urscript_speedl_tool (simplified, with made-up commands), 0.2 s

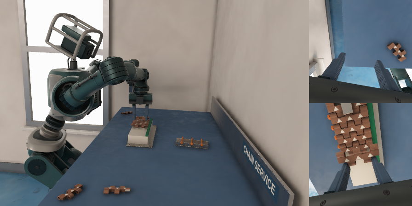R -52 343 1155, 2 100 2, 100 -2 -5, 47. L -138 333 1701, 0 100 0, -26 0 -97, 64. Base. Camera 446, 1 23 97, 100 -5 0

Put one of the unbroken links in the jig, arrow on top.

right: speedl(in_tool([-0.089, -0.014, 0.078, 0.00, -0.03, 0.10]), a=5)
right: rq_move(170)
left: speedl(in_tool([0.000, 0.000, 0.000, 0.00, 0.00, 0.00]), a=5)
left: rq_move(108)
set_base([0.000, 0.000, 0.00])
